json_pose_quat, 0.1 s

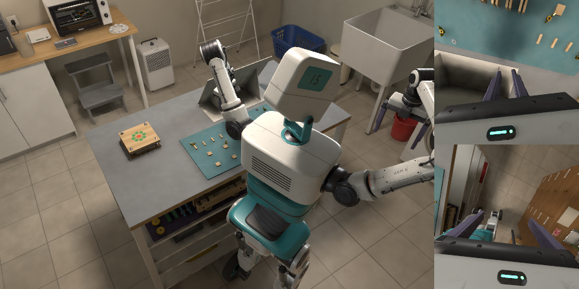R 359 -254 1238, 0 0 -100, 0 -100 0, 128. L 315 574 978, 9 17 -98, -99 -8 -10, 28. Base. Camera -721 -396 2132, 49 49 -72, 68 -73 -4
{"right": {"position": [0.359, -0.254, 1.238], "rotation": [0.000, 1.000, -0.001, 0.001], "gripper": 0.128}, "left": {"position": [0.315, 0.574, 0.978], "rotation": [0.093, -0.733, 0.673, 0.025], "gripper": 0.028}, "base": [0.000, 0.000, 0.000]}

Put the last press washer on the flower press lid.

{"right": {"position": [0.359, -0.254, 1.239], "rotation": [0.000, 1.000, -0.001, 0.000]}, "left": {"position": [0.372, 0.552, 0.973], "rotation": [0.110, -0.676, 0.728, 0.033]}}
